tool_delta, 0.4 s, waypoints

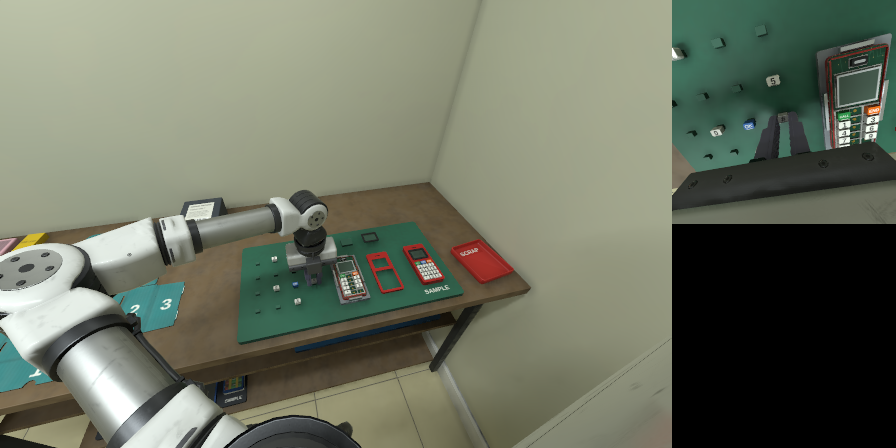R -56 533 398, 0 100 -1, 97 0 23, 14. Base. Camera 568, 0 66 76, 100 0 0

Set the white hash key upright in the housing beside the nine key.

R496506482500500500498 B500500500
